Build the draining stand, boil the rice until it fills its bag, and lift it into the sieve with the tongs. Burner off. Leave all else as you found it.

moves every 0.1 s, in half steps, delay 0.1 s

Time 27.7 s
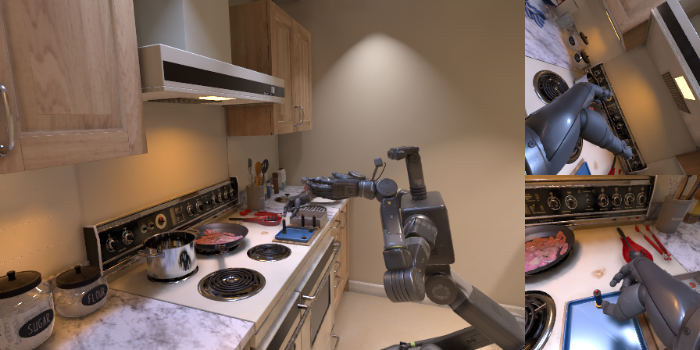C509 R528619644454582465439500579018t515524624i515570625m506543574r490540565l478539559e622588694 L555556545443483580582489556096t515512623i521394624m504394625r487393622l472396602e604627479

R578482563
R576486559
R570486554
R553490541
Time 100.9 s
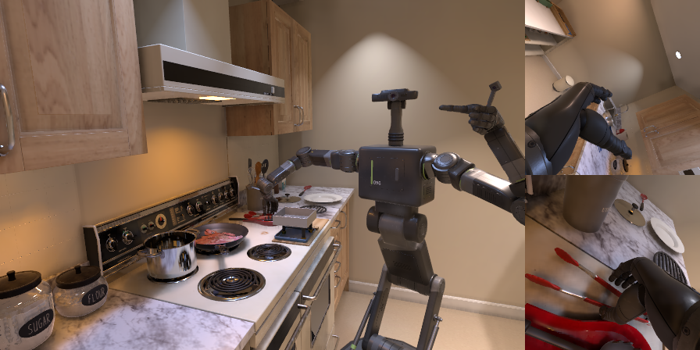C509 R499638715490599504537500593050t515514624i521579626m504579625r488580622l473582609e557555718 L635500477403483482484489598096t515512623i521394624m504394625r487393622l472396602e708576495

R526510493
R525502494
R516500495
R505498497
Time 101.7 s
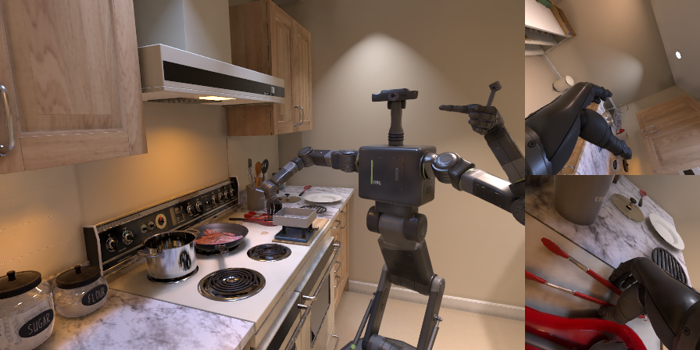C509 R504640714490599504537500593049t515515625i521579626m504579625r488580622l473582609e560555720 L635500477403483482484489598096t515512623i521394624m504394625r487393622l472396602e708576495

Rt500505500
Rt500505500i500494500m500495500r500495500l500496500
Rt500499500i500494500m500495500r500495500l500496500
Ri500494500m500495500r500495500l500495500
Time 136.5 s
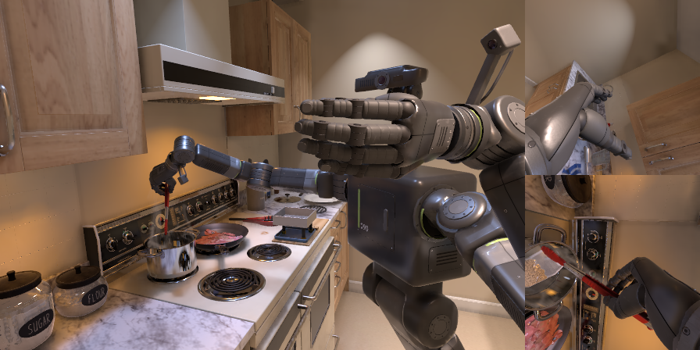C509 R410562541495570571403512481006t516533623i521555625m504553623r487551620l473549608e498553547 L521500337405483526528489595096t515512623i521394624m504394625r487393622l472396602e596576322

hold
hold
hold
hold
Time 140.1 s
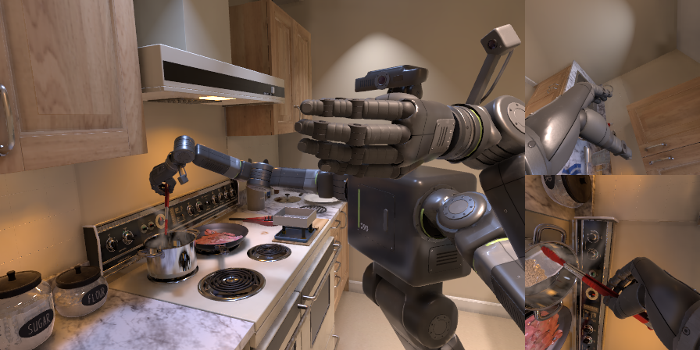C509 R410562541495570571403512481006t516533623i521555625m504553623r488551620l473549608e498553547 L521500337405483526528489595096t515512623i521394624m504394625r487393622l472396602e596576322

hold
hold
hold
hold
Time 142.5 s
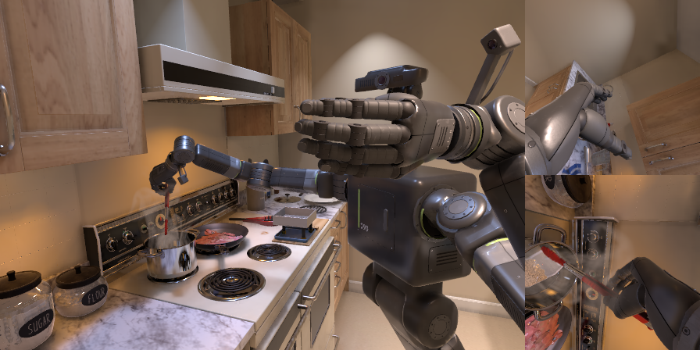C509 R410562541495570571403512481006t516533623i521555625m504553623r488551620l473549608e498553547 L521500337405483526528489595096t515512623i521394624m504394625r487393622l472396602e596576322

hold
hold
hold
hold
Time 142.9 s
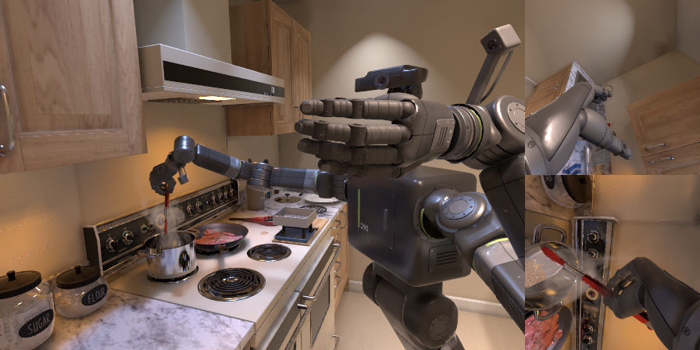C509 R410562541495570571403512481006t516533623i521555625m504553623r488551620l473549608e498553547 L521500337405483526528489595096t515512623i521394624m504394625r487393622l472396602e596576322

hold
Ri498474486l502498499
hold
hold
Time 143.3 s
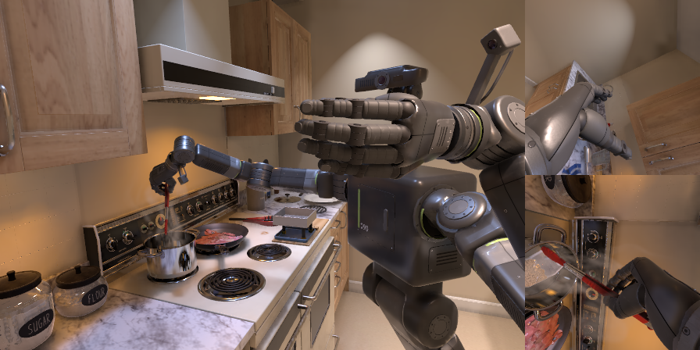C509 R410562541495570571403512481006t516533623i521555625m504553623r488551620l474549608e498553547 L521500337405483526528489595096t515512623i521394624m504394625r487393622l472396602e596576322

hold
hold
hold
hold
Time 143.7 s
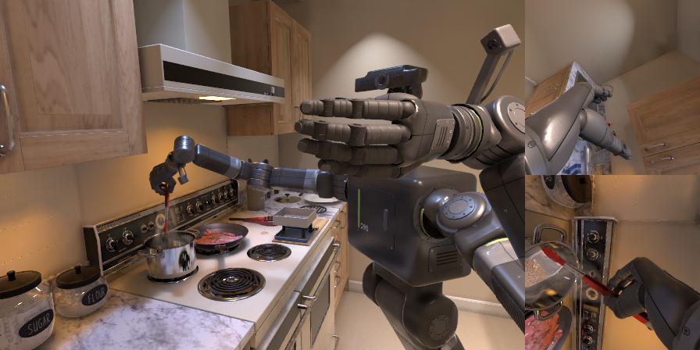C509 R410562541495570571403512481006t516533623i521555625m504553623r488551620l474549608e498553547 L521500337405483526528489595096t515512623i521394624m504394625r487393622l472396602e596576322

hold
hold
hold
hold
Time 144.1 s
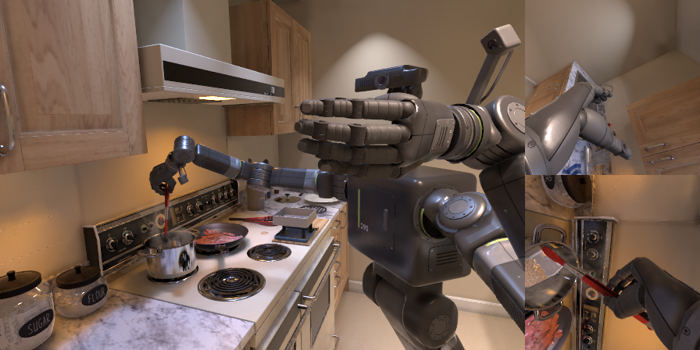C509 R410562541495570571403512481006t516533623i521555625m504553623r488551620l474549608e498553547 L521500337405483526528489595096t515512623i521394624m504394625r487393622l472396602e596576322

hold
hold
hold
hold
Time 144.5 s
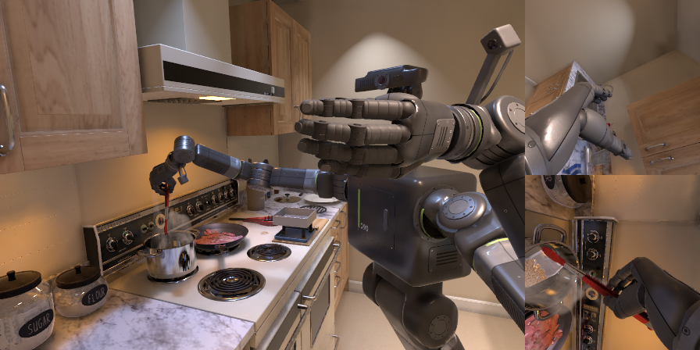C509 R410562541495570571403512481006t516533623i521555625m504553623r488551620l474549608e498553547 L521500337405483526528489595096t515512623i521394624m504394625r487393622l472396602e596576322

hold
hold
hold
hold
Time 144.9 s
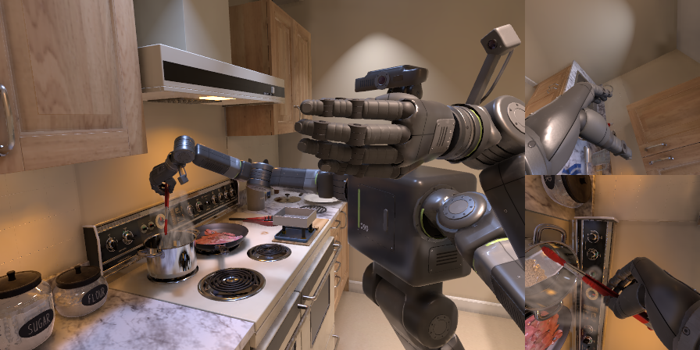C509 R410562541495570571403512481006t516533623i521555625m504553623r488551620l474549608e498553547 L521500337405483526528489595096t515512623i521394624m504394625r487393622l472396602e596576322

hold
hold
hold
hold
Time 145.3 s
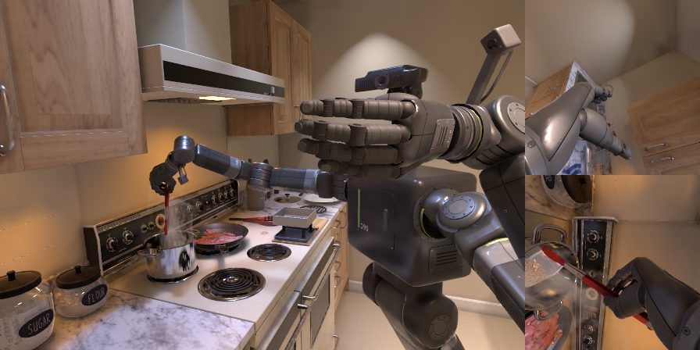C509 R410562541495570571403512481006t516533623i521555625m504553623r488551620l474549608e498553547 L521500337405483526528489595096t515512623i521394624m504394625r487393622l472396602e596576322

hold
hold
hold
hold
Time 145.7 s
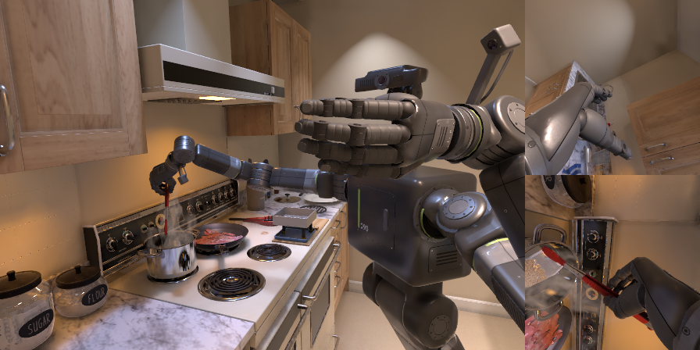C509 R410562541495570571403512481006t516533623i521555625m504553623r488551620l474549608e498553547 L521500337405483526528489595096t515512623i521394624m504394625r487393622l472396602e596576322

hold
hold
hold
hold
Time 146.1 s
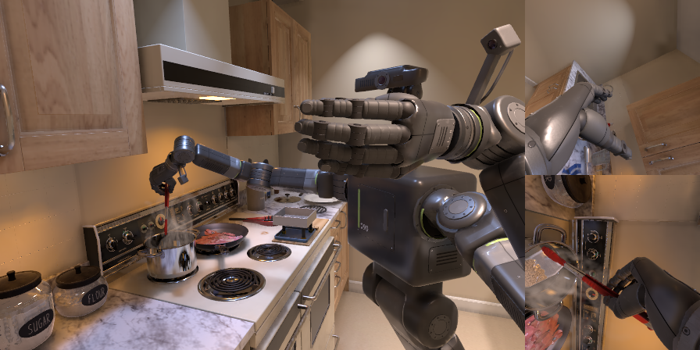C509 R410562541495570571403512481006t516533623i521555625m504553623r488551620l474549608e498553547 L521500337405483526528489595096t515512623i521394624m504394625r487393622l472396602e596576322

hold
hold
hold
Rl500498499
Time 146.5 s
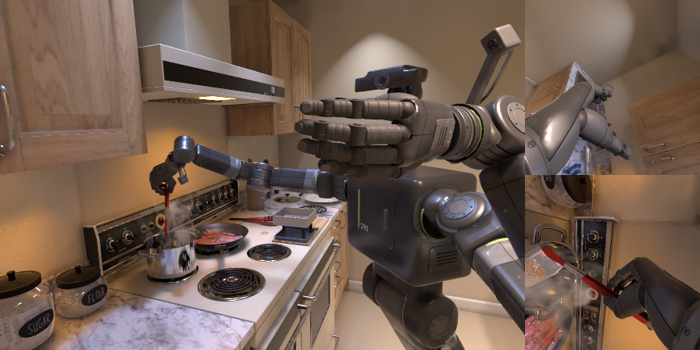C509 R410562541495570571403512481006t516533623i521555625m504553623r488551620l474549608e498553547 L521500337405483526528489595096t515512623i521394624m504394625r487393622l472396602e596576322

hold
hold
hold
Rl501500500
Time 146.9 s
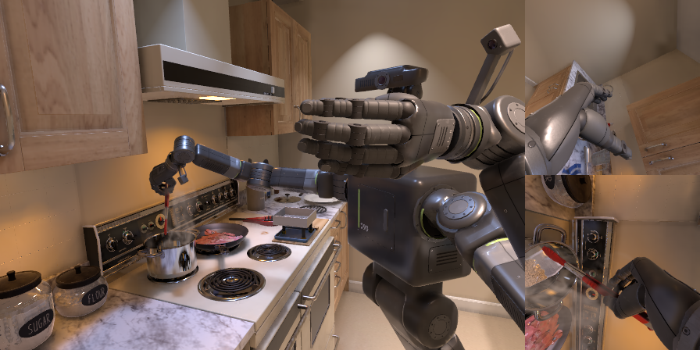C509 R410562541495570571403512481006t516533623i521555625m504553623r488551620l473548607e498553547 L521500337405483526528489595096t515512623i521394624m504394625r487393622l472396602e596576322

hold
hold
hold
Rl501498499
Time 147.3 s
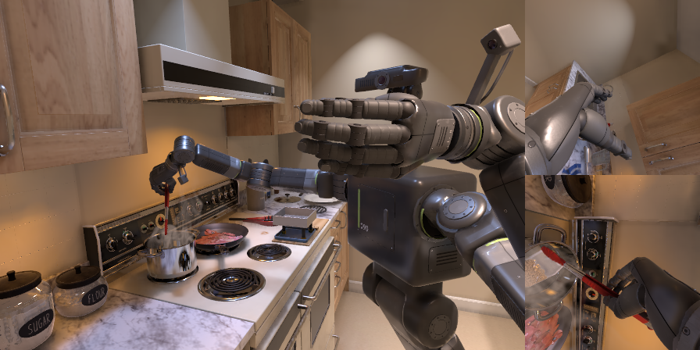C509 R410562541495570571403512481006t516533623i521555625m504553623r488551620l473549608e498553547 L521500337405483526528489595096t515512623i521394624m504394625r487393622l472396602e596576322

hold
hold
hold
hold
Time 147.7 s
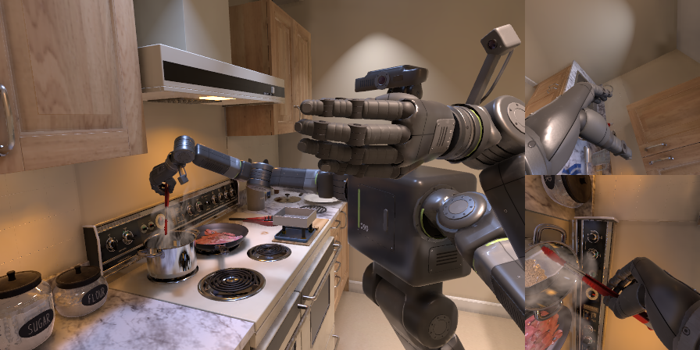C509 R410562541495570571403512481006t516533623i521555625m504553623r488551620l473549608e498553547 L521500337405483526528489595096t515512623i521394624m504394625r487393622l472396602e596576322

hold
hold
hold
hold
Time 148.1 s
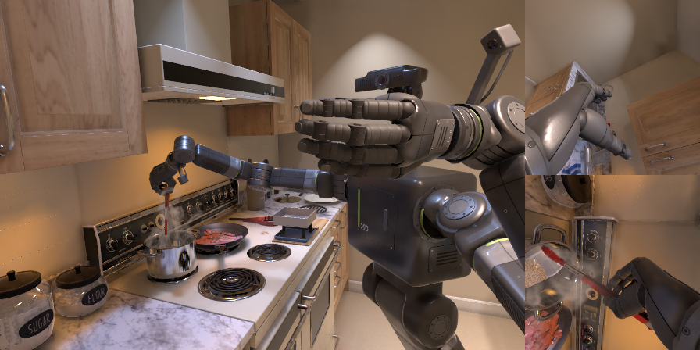C509 R410562541495570571403512481006t516533623i521555625m504553623r488551620l473549608e498553547 L521500337405483526528489595096t515512623i521394624m504394625r487393622l472396602e596576322

hold
hold
hold
hold
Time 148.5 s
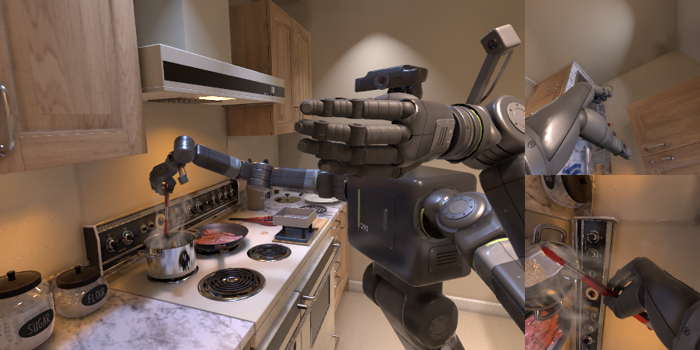C509 R410562541495570571403512481006t516533623i521555625m504553623r488551620l473549608e498553547 L521500337405483526528489595096t515512623i521394624m504394625r487393622l472396602e596576322

hold
hold
hold
hold
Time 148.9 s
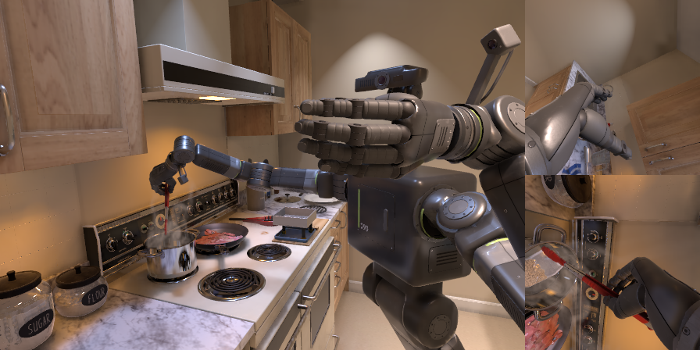C509 R410562541495570571403512481006t516533623i521555625m504553623r488551620l473549608e498553547 L521500337405483526528489595096t515512623i521394624m504394625r487393622l472396602e596576322

hold
hold
hold
hold
